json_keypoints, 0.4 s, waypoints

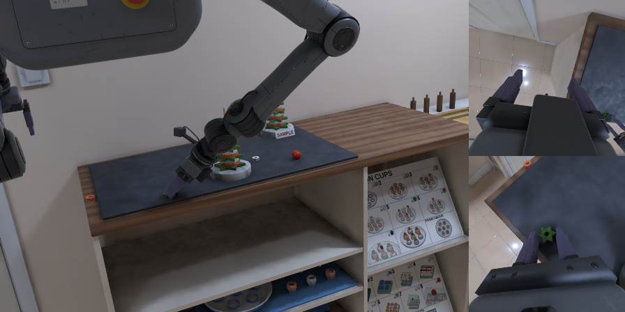R 308 -147 31, 44 56 -71, 78 -62 -1, 37. L 512 227 210, 29 0 -96, 0 -100 0, 94. Base. Camera -824 73 513, 89 -31 -34, -36 -93 -10
{"right": {"points": [255.4, -213.2, 115.4, 285.8, -128.7, 30.9, 330.4, -164.4, 30.6]}, "left": {"points": [476.2, 227.2, 324.8, 511.7, 170.1, 210.2, 511.4, 284.1, 210.0]}, "base": [0.0, 0.0, 0.000]}

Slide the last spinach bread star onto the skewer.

{"right": {"points": [254.3, -213.1, 112.7, 284.9, -129.0, 27.8, 329.5, -164.7, 27.7]}, "base": [-0.1, -0.2, 0.000]}
